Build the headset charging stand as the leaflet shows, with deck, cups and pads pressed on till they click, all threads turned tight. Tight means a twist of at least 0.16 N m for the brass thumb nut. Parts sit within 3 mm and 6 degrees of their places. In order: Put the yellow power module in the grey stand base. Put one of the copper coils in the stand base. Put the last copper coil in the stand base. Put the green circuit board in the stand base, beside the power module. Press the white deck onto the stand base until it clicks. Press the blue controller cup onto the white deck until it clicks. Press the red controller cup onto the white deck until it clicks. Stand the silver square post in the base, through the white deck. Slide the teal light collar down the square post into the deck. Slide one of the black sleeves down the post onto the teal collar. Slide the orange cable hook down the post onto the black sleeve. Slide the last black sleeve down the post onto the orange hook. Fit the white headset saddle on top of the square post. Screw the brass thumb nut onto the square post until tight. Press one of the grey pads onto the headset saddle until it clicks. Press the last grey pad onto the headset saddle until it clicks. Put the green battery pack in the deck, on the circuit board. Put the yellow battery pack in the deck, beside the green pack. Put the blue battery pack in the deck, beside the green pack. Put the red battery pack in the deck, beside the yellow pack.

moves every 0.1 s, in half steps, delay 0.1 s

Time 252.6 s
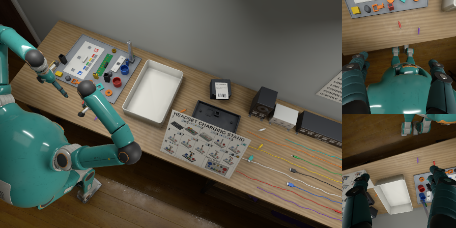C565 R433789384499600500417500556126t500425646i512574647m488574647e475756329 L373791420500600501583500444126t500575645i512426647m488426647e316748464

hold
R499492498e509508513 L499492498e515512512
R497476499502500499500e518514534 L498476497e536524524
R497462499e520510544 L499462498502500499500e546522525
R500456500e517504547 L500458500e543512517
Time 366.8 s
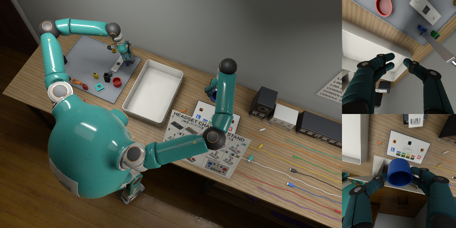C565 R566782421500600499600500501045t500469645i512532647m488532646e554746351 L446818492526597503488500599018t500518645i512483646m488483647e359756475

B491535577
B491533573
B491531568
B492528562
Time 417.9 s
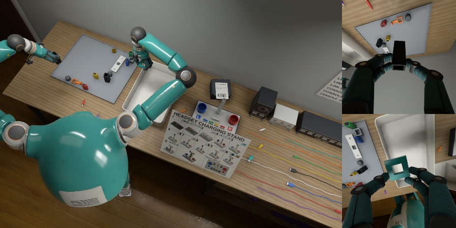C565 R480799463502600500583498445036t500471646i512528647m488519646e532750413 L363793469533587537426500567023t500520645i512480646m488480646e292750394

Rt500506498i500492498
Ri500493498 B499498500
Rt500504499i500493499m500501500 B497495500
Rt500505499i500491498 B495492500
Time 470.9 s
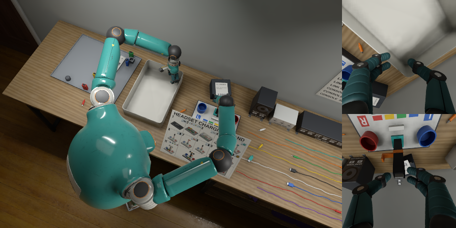C565 R592816419519586547408498540034t500474645i512525646m488525647e565752319 L520833468500600500462500592037t500528645i512473647m488474646e449758475

R463432411479526523500
R459432402474534525500
R457434401472536524500
R457434401470536523500
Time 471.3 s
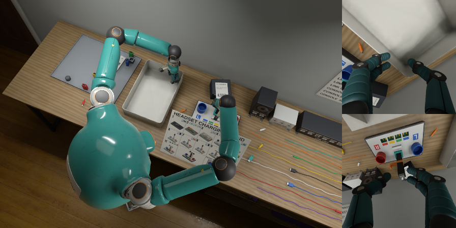C565 R583801400513594531419492558034t500474645i512525646m488525647e563739308 L520833468500600500462500592037t500528645i512473647m488474646e449758475

R457434401469538520500
R459438405470538518500
R463448411471534517500
R474484437478524511500e489476483
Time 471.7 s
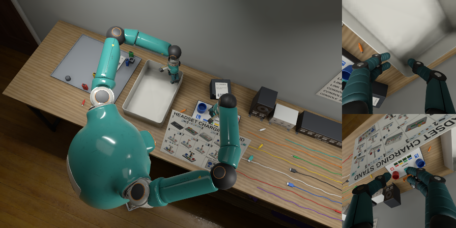C565 R574788379504600509439495579034t500474645i512525646m488525647e559729300 L520833468500600500462500592037t500528645i512473647m488474646e449758475

R484518465486514506500
R495522484
R498510495
hold
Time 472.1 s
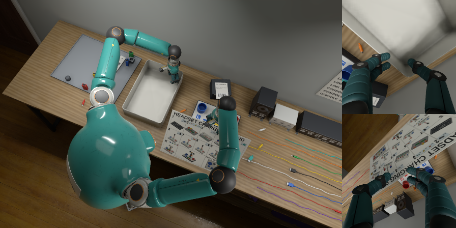C565 R571790371500600500446500584034t500474645i512525646m488525647e559728298 L520833468500600500462500592037t500528645i512473647m488474646e449758475

hold
hold
B499502504
B498506512
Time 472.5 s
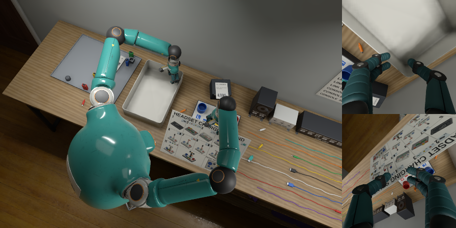C565 R571789372500600500446500584034t500474645i512525646m488525647e559728299 L520833468500600500462500592037t500528645i512473647m488474646e448758475

B497511521
B496516529
B494520537
B493523544
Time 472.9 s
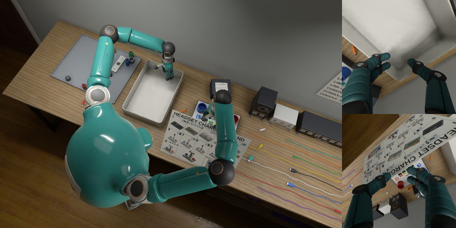C565 R564790384500600500440500580034t500474645i512525646m488525647e557728313 L507833476500600500455500589037t500528645i512473647m488474646e432758479

B492526550
B491529556
B489532561
B488535565
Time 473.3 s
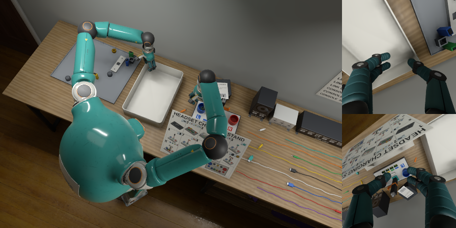C565 R547790409500600500428500570034t500474645i512525646m488525647e551728339 L476833491500600500442500581037t500528645i512473647m488474646e400758483

B488536568
B488537571
B487537572
B487537571
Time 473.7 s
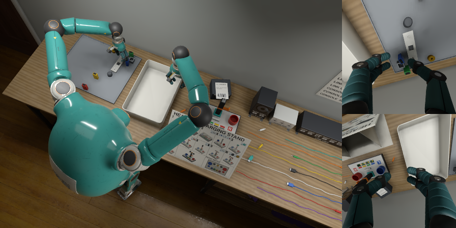C565 R518790438500600500415500553034t500474645i512525646m488525647e536728371 L431833504500600500426500568037t500528645i512473647m488474646e358758479

B488536570
B488535568
B489534565
B490532560
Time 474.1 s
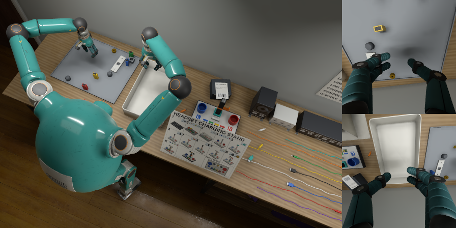C565 R483790460500600500406500534034t500474645i512525646m488525647e515728398 L385833506500600500414500551037t500528645i512473647m488474646e319758467

B491529555
B492525549
B493522543
B494518535
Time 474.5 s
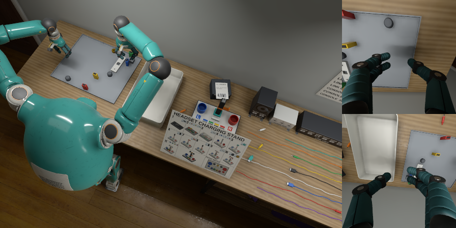C565 R454789472500600500402500519034t500474645i512525646m488525647e497728415 L350833502500600500407500536037t500528645i512473647m488474646e293758454

B496515527
B497510519
B498506511
hold
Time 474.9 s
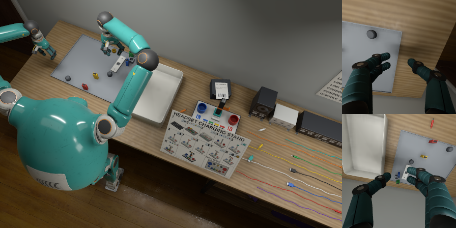C565 R440789476500600500401500512034t500474645i512525646m488525647e489728420 L334833498500600500404500529037t500528645i512473647m488474646e282758447

hold
hold
hold
hold
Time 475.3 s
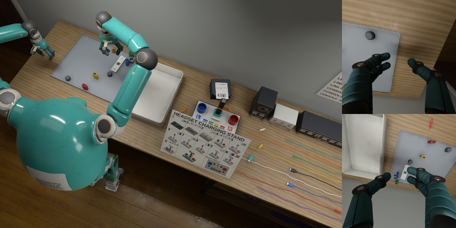C565 R440790476500600500401500511034t500474645i512525646m488525647e489728420 L334833498500600500404500529037t500528645i512473647m488474646e282758447

R496520511500504500500t500496500i500504500m500503500
R495542526500508500500t500493500i500507500m500507500
R494568540500510500500
R492582551500512500500
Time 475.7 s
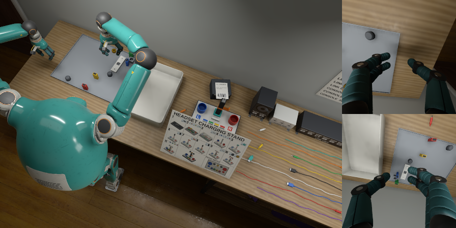C565 R439796479500600500401500515043t500469645i512530647m488529647e487732425 L333833498500600500404500529037t500528645i512473647m488474646e282758447

R490596557500516500500
R488600562502518500500
R489602564502516500500
R489604564502516500500
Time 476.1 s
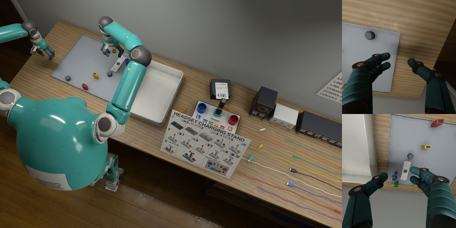C565 R437816492500600499404500527048t500467645i512532647m488532647e478745435 L333833498500600500404500529037t500528645i512473647m488474646e282758447

R488602562502518502500
R487602562502518502500
R488600558502516500500
R490594549502512500500
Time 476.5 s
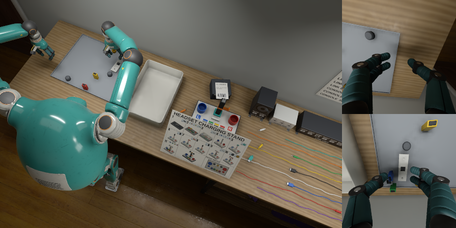C565 R435838506500600499408500539048t500467645i512532647m488532647e466763443 L333833498500600500404500529037t500528645i512473647m488474646e282758447

R494578532502508500500
R497556515
R499530504
hold
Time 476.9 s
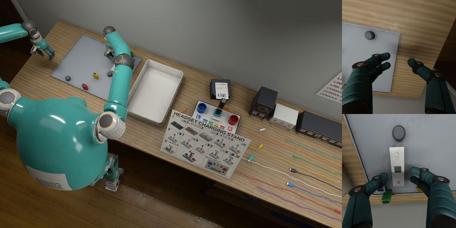C565 R434854511500600499410500544048t500467645i512532647m488532647e459775445 L333833498500600500404500529037t500528645i512473647m488474646e282758447

hold
hold
R509516504500502502500
R516532507503502504500
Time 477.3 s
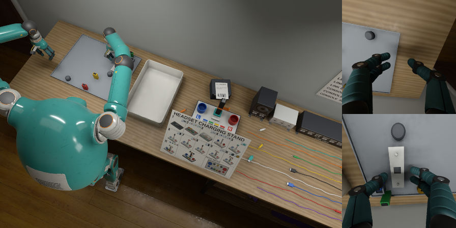C565 R435855512500600500410500544048t500467645i512532647m488532647e459776445 L333833498500600500404500529037t500528645i512473647m488474646e282758447

R511544504
R505544503
R500540500
R498528500
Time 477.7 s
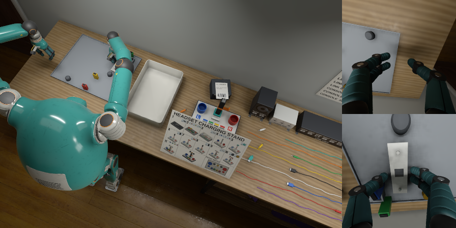C565 R436864512499600501411499545048t500467645i512532647m488532647e458782445 L333833498500600500404500529037t500528645i512473647m488474646e282758447

R498514500
hold
hold
hold
Rt500508500i500492500m500492500
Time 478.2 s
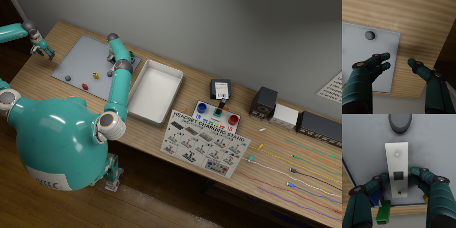C565 R436866513499600501411498545048t500467645i512532646m488532646e458783444 L333833498500600500404500529037t500528645i512473647m488474646e282758447

Rt500503500i500498500m500498500
R502502500t500509498i500493499m500493499
Rt500515495i500489497m500488497
R500494500t500516495i500487497m500487497
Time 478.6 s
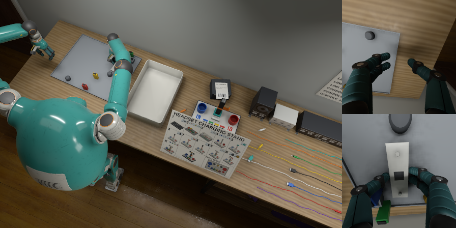C565 R436866513499600501411498545036t500474644i512527646m488527646e458783445 L333833498500600500404500529037t500528645i512473647m488474646e282758447

R502478500t500514496i500487497m500487497
R502454500
R500434500
R509420494500490500500
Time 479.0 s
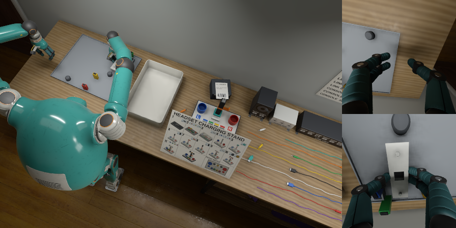C565 R436857512499600501411498545035t500474644i512526646m488526646e461777445 L333833498500600500404500529037t500528645i512473647m488474646e282758447

R525410482498470500500
R543414472498450500500
R554430464498438500500
R559442459498430500500
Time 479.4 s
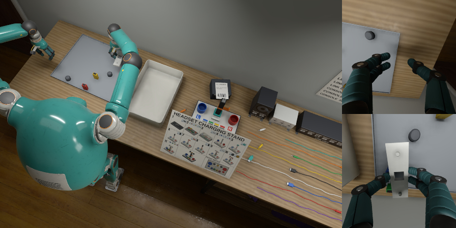C565 R444840507499600501401499513035t500474644i512526646m488526646e475763441 L333833498500600500404500529037t500528645i512473647m488474646e282758447

R561444459498428500500e570450465
R561442459498428500500
R559444459498428498500
R559444459498428498500
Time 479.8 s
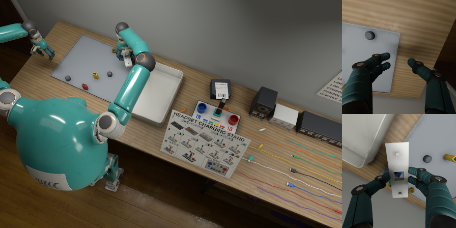C565 R457828498499600501408500460035t500474644i512526646m488526646e489753433 L333833498500600500404500529037t500528645i512473647m488474646e282758447

R559442461498426500500
R561444461498426500500
R559444459498428500500
R559444459498428500500
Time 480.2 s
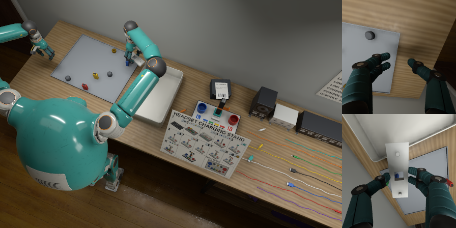C565 R470815489500600500442500418035t500474644i512526646m488526646e502748422 L333833498500600500404500529037t500528645i512473647m488474646e282758447

R559442459498426500500
R559446459498428500500
R559446459498428500500
R550466465498438500500
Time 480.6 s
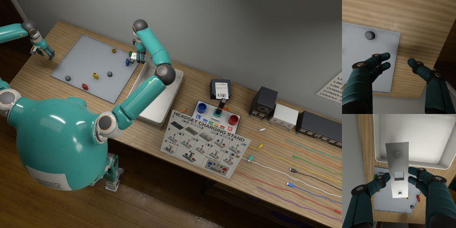C565 R483803480499600500493500400035t500474644i512526646m488526646e511745411 L333833498500600500404500529037t500528645i512473647m488474646e282758447

R536502476498456500500
R520522488498476498500e510506490
Re502500498
R500502500
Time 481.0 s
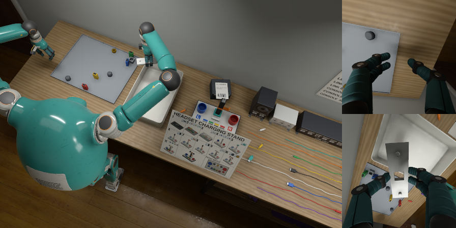C565 R488805476500600500515500401035t500474644i512526646m488526646e514746407 L333833498500600500404500529037t500528645i512473647m488474646e282758447

hold
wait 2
B500499499
B501497494
B502492485
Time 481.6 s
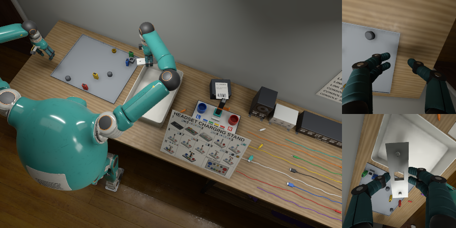C565 R488805476500600500514500401035t500474644i512526646m488526646e514746407 L334833498500600500404500529037t500528645i512473647m488474646e283758448

B504485475
B506479465
B507474456
B507470448
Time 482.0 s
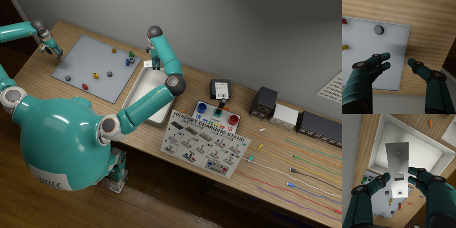C565 R504805468500600500505500400035t500474644i512526646m488526646e527746394 L353833503500600500407500537037t500528645i512473647m488474646e301758459

B508467443
B508465439
B508464438
B508464439
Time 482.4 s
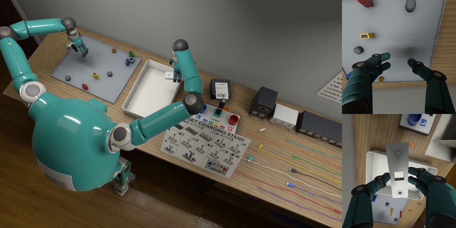C565 R536805446500600500488500401035t500474644i512526646m488526646e545746369 L393833507500600500415500553037t500528645i512473647m488474646e334758473

B508466440
B508468444
B507471450
B506476459
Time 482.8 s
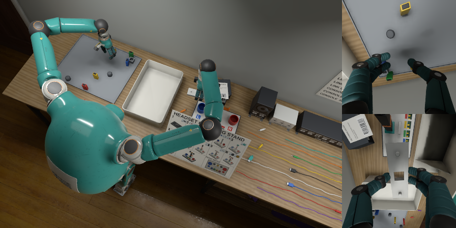C565 R563805419500600500471500404035t500474644i512526646m488526646e558746343 L433833504500600500426500567037t500528645i512473647m488474646e368758481

B505482468
B503487477
B502493487
hold
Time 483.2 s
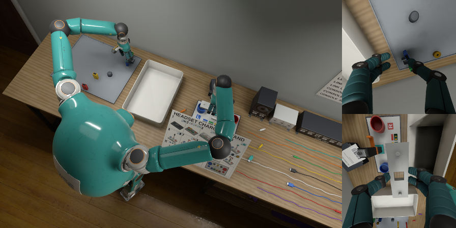C565 R575805404500600500462500407035t500474644i512526646m488526646e563746331 L452833500500600500432500573037t500528645i512473647m488474646e383758482

hold
hold
hold
hold
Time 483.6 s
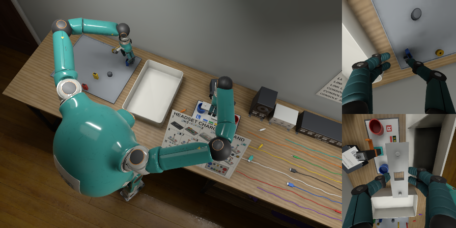C565 R575805404500600499462500407035t500474644i512526646m488526646e563746331 L452833500500600500432500573037t500528645i512473647m488474646e383758482

L489508515500498500500m500499500
L474518534500496500500
L459528553500494500500
L452534566500494500500
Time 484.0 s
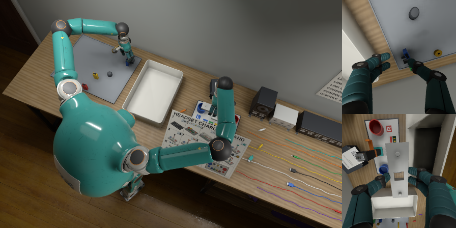C565 R575805404500600500462500407035t500474644i512526646m488526646e563746331 L449836505500600500431500572037t500528645i512473647m488473646e381760482

L443540574500492500500
L438542581500492500500
L438542583500492500500
L437544582501490501500
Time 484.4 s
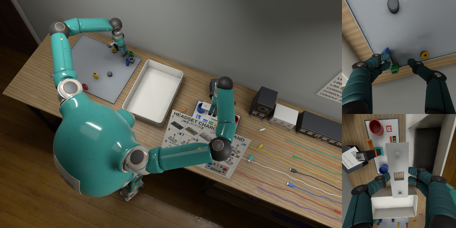C565 R575805404500600500462500407035t500474644i512526646m488526646e563746331 L437844522500600499427501568037t500528645i512473647m488473646e378765482

L444546575503492500500
L452546563503494500500
L467548541e517524506
L485546519500498500500
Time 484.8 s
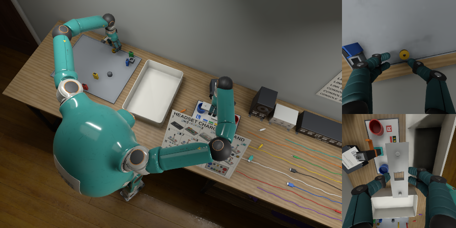C565 R575805404500600500462500407035t500474644i512526646m488526646e563746331 L425854537500600500423500564037t500528645i512473647m488473646e381771484

L497526506
L500510500
hold
hold
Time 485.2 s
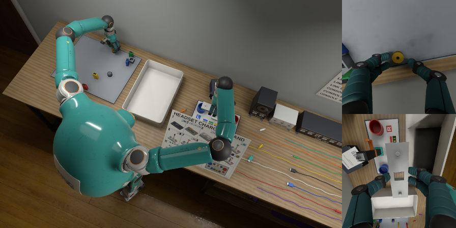C565 R575805404500600500462500407035t500474644i512526646m488526646e563745331 L425859538500600500423500563037t500528645i512473647m488473646e382773484

hold
L501512499503500500500
L504526499
L503530497
L501522499
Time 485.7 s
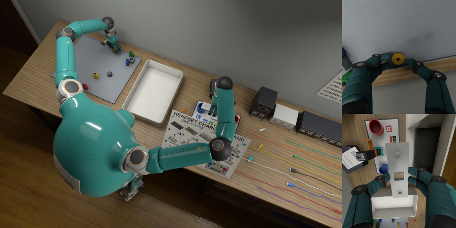C565 R575805404500600499462500407035t500474644i512526646m488526646e563746331 L425863538500600501423499563037t500528645i512473647m488473646e383775484

L500512500
hold
hold
Lt500496500i500506499m500504500
Lt500489500i500512499m500512500
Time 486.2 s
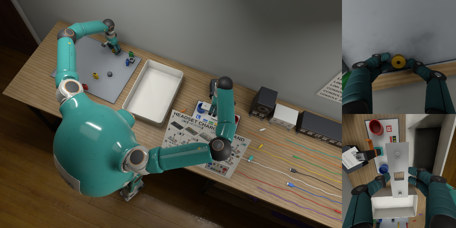C565 R575805404500600500462500407035t500474644i512526646m488526646e563745331 L425865538500600501423499563037t500527645i512473647m488473646e383776484

Li500506500
Lt500495500i500505500m500505500
Lt500497499i500503499
Lt500491496i500508497m500506497
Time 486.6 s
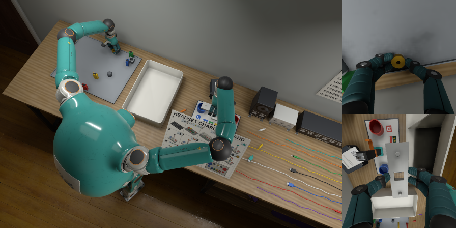C565 R575805404500600500462500407035t500474644i512526646m488526646e563746331 L425865538500600501423499563024t500521646i512480647m488480647e383776484

Lt500484494i500512496m500511496
Lt500483493i500513495m500512495
L500496500m500512496
L501482499i500514496
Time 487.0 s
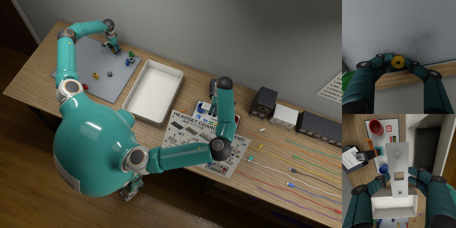C565 R575805404500600499462500407035t500474644i512526646m488526646e563746331 L425865538500600501423499563021t500519645i512481646m488481646e383776484

L506464495
L519448480
L536436462500502500500
L552424444500504500500
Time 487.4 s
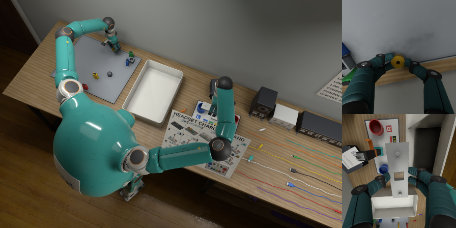C565 R575805404500600499462500407035t500474644i512526646m488526646e563745331 L428856535500600501423499564021t500519645i512481647m488481646e381769483

L566418432499506499500
L570418425499506499500
L569418424499506501500
L570418425499504501500
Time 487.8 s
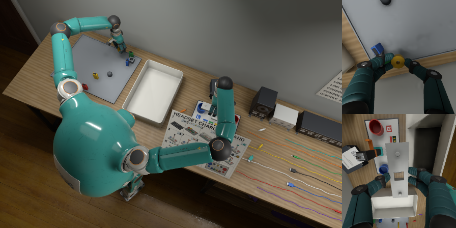C565 R575805404500600499462499407035t500474644i512526646m488526646e563746331 L441839520500600501426500567021t500519645i512481647m488481646e380761482

L572418424499504501500e528462499
L572418424497506500500
R503500503 L570418423497506500500
R516500515 L569420424499506501500
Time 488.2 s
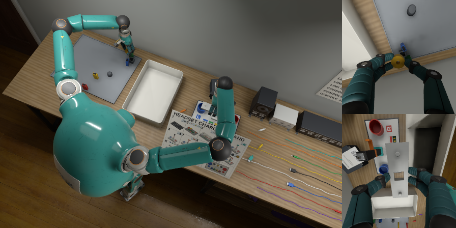C565 R575805404500600499462500407035t500474644i512526646m488526646e563746331 L456821503500600501428499570021t500519645i512481647m488481646e387754482

R535498530 L570418425500506500500
R556500547499500501500 L569422427500506500500
R564504553 L563432432499504501500
R548524541500498500500 L546472450497504500500
